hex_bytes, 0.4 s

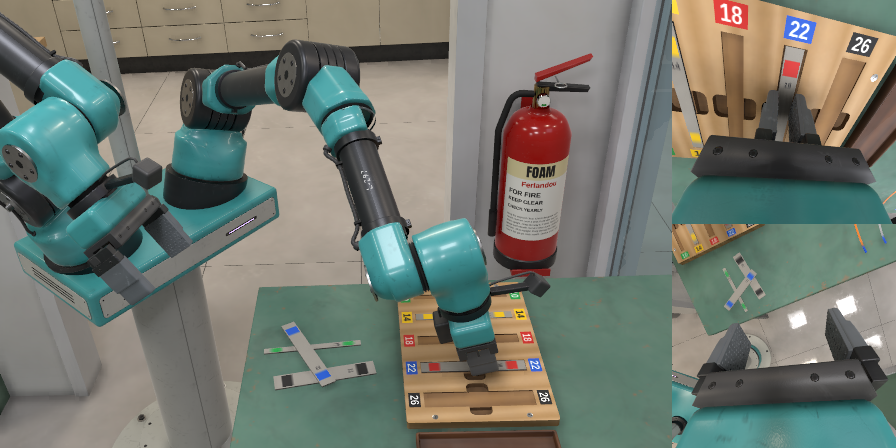R -245 502 692, 57 80 -20, -24 -7 -97, 94. L 165 726 740, 26 97 -1, -2 0 -100, 17. Camera 752, -3 55 84, 100 6 0

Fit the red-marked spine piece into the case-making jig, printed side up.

80080080080080080000083F78F7097BE8037F0FFF
